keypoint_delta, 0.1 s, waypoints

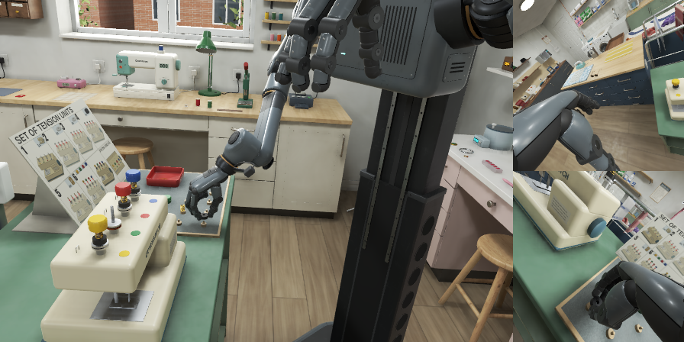R -111 547 945, -1 100 0, -96 -1 -29, 15, tips 17 31 123, 25 62 124, 6 63 124, -14 43 57. L 83 56 393, 0 100 0, 78 0 62, 96, tips 17 13 122, 29 -106 123, 6 -107 125, -18 -107 121. Camera 597, 2 40 92, 100 -6 0

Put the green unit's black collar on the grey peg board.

R501507500487500496514500504t501505499i500497499m500498499r500500500 L499500500501500500500500501
